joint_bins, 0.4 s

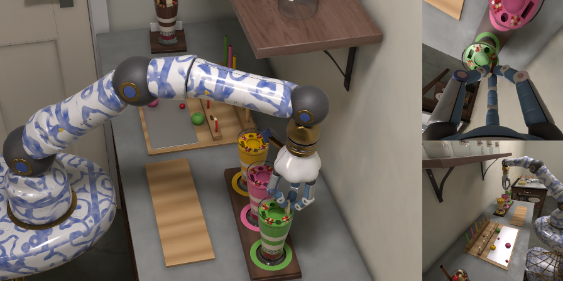R joints 20 43 -12 51 8 89 -28, 572 -247 1028, -4 2 -100, 100 -3 -5, 6, tips 0 -14 148, 9 5 147, -9 5 147. Torso joints 482. Base. Camera 205 -1151 2053, 16 73 -67, 98 -21 0

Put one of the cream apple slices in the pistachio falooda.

128 128 128 128 128 128 128 12 128 123 129 127 130 128 129 130 128 128 128 128 128
